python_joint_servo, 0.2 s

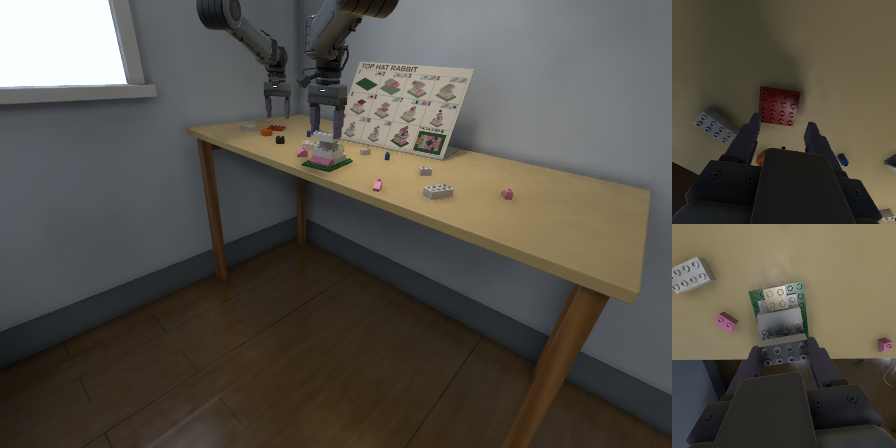R joints -15 15 -55 102 27 -81 20, 182 -37 834, 0 0 -100, 18 -98 0, 62. L joints 0 0 27 77 -1 -77 9, 376 412 798, 0 -1 -100, 58 -81 0, 62. Torso joints 614. Base. Camera -490 -669 1026, 67 58 -46, 67 -74 5
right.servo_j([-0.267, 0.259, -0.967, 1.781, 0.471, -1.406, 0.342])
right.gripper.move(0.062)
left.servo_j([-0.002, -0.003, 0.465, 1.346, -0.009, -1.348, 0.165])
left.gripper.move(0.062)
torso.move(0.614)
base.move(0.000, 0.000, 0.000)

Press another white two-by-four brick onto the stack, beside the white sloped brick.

right.servo_j([-0.267, 0.259, -0.967, 1.780, 0.471, -1.406, 0.342])
right.gripper.move(0.053)
left.servo_j([0.035, 0.020, 0.489, 1.273, -0.005, -1.311, 0.168])
